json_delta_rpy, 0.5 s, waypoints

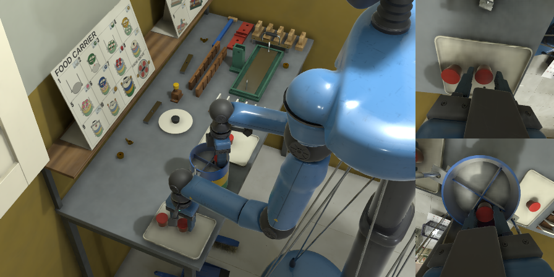R 438 -12 954, 0 0 -100, 68 -73 0, 39. L 435 216 854, 1 1 -100, -100 -10 -1, 50. Base. Camera -142 965 2315, 36 -56 -74, -84 -54 0

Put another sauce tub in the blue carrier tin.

{"right": {"position": {"x": -0.1, "y": -0.2, "z": 0.9}, "grip": 0.57}, "left": {"position": {"x": 0.4, "y": 0.0, "z": 0.4}, "grip": 0.38}, "base": {"forward": 0.0, "left": 0.1, "turn_left": 0.0}}
